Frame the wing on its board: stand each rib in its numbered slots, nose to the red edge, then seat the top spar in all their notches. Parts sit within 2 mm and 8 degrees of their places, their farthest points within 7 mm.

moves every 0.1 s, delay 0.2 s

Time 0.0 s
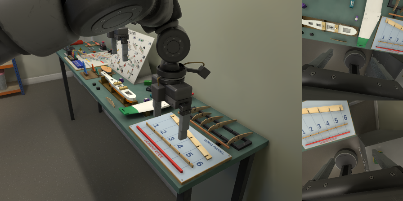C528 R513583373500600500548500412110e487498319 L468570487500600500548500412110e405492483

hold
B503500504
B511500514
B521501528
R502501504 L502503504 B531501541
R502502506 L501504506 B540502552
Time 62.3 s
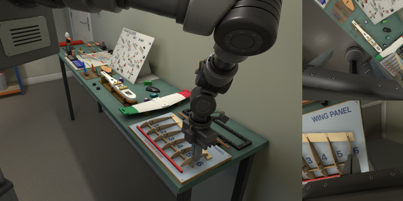C528 R539629393500600500552500415002e543513352 L416526551500600500588500453110e366448513

R500505500
R499503500
hold
hold
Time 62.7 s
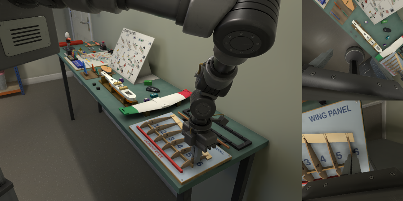C528 R539631393500600500552500415002e543514353 L416526551500600500588500453110e366448513

hold
R500501500500500500522
R500500500
hold
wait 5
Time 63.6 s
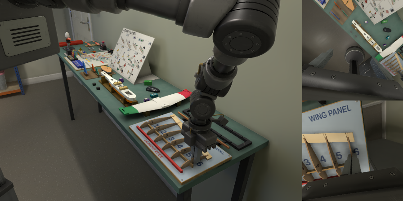C528 R539631393500600500552500415006e543514353 L416526551500600500588500453110e366448513

hold
R500492500
R500484501
R502476506500499500500
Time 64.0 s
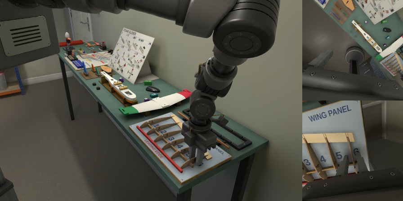C528 R539631393500600500552500415024e543514353 L416526551500600500588500453110e366448513

R504474514500495500500
R508481528500481500500
R511491540499465500500
R513498547499454500500e506507541
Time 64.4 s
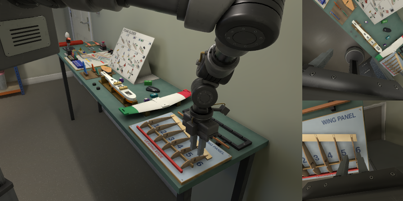C528 R540622398500600501561500421024e543510353 L416526551500600500588500453110e366448513

R514500549500449500500e505506545
R514500548500448500500e503504545
R514500547500447499500e501504546
R513499547500447499500
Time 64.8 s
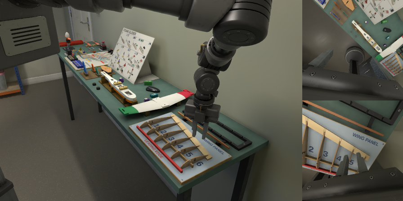C528 R545621415500600500595500467024e545512365 L417526551500600500588500453110e366448513

R513500546500449500500
R512502541500460500500
R509505532500474499500
R505508520500487499500
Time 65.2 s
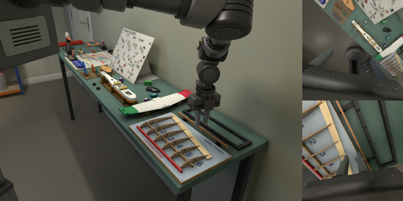C528 R551621435500600500591500542024e544514388 L416526551500600500588500453110e366448513

R503509509
R501507501
hold
hold
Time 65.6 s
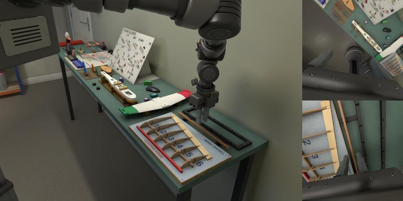C528 R553624441500600500585500552024e543516394 L416526551500600500588500453110e366448513

hold
hold
R499508500
R499517500
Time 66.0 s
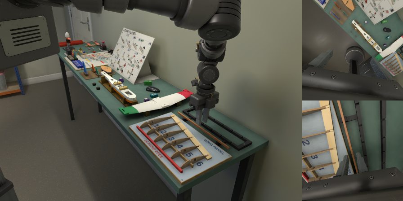C528 R553625441500600500585500552024e543516394 L416526551500600500588500453110e366448513

R499520499
R501516500
R500509500
hold
